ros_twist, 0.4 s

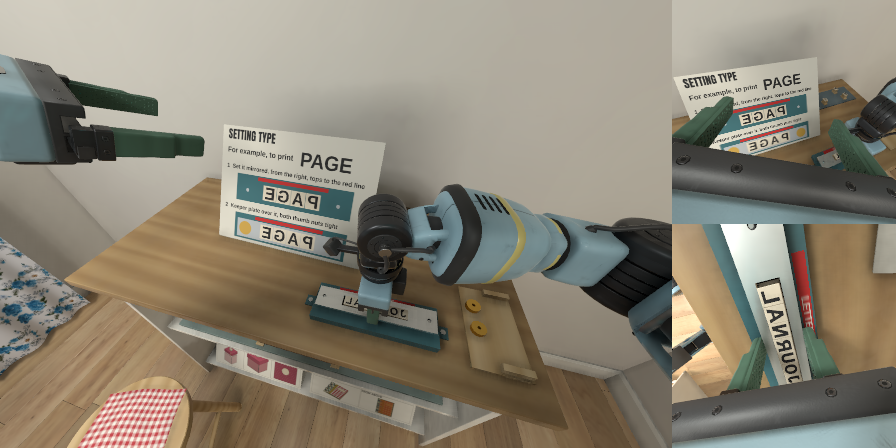R 442 -69 863, 1 -6 -100, 97 -24 2, 43. L 482 205 1190, 74 -56 -37, -65 -75 -17, 110. Base. Camera 214 2 1273, 75 2 -66, 2 -100 0

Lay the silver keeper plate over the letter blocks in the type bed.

right_twist: {linear: {x: -0.002, y: 0.000, z: -0.024}, angular: {x: 0.00, y: 0.00, z: 0.00}}
right_gripper: {position: 0.034}
left_twist: {linear: {x: 0.000, y: 0.000, z: 0.000}, angular: {x: 0.00, y: 0.00, z: 0.00}}
left_gripper: {position: 0.110}
cmd_vel: {linear: {x: 0.000, y: 0.000}, angular: {z: 0.000}}
